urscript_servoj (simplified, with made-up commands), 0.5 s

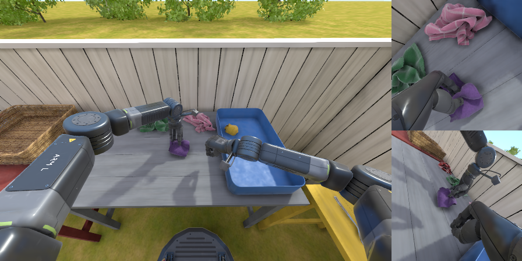R joints 58 47 -76 116 40 -43 33, 456 -65 867, 17 17 -97, 69 68 24, 0, tips 14 40 123, 22 48 125, 5 50 124, -13 51 122, -28 53 109. L joints 85 14 -101 56 88 -72 45, 554 88 829, -54 -1 -84, -84 -2 54, 4, tips 16 -35 124, 21 -54 126, 6 -54 127, -13 -49 123, -28 -49 109. Torso joints 294. Base. Head 0 43. Camera 96 -1 1387, 70 0 -71, 0 -100 0
right: servoj([1.0160, 0.8211, -1.3276, 2.0252, 0.6970, -0.7515, 0.5702])
right: rq_move(255)
right: set_thumb([0.014, 0.040, 0.123])
right: set_index([0.022, 0.048, 0.125])
right: set_middle([0.005, 0.050, 0.124])
right: set_ring([-0.013, 0.051, 0.122])
right: set_little([-0.028, 0.053, 0.109])
left: servoj([1.4809, 0.2531, -1.7643, 0.9844, 1.5350, -1.2614, 0.7779])
left: rq_move(245)
left: set_thumb([0.016, -0.035, 0.124])
left: set_index([0.021, -0.054, 0.126])
left: set_middle([0.006, -0.054, 0.127])
left: set_ring([-0.013, -0.049, 0.123])
left: set_little([-0.028, -0.049, 0.109])
set_torso([0.294])
set_base([0.000, 0.000, 0.0000])
set_head([-0.0004, 0.7496])

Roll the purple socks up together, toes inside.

right: servoj([1.0184, 0.8191, -1.3273, 2.0186, 0.7010, -0.7488, 0.5658])
right: set_thumb([0.014, 0.043, 0.122])
right: set_index([0.022, 0.050, 0.125])
right: set_middle([0.005, 0.049, 0.124])
right: set_ring([-0.013, 0.050, 0.122])
right: set_little([-0.028, 0.054, 0.109])
left: servoj([1.4750, 0.2429, -1.7631, 0.9599, 1.5361, -1.2628, 0.7757])
left: rq_move(255)
left: set_thumb([0.020, -0.071, 0.106])
left: set_index([0.019, -0.033, 0.116])
left: set_middle([0.005, -0.041, 0.120])
left: set_ring([-0.012, -0.046, 0.122])
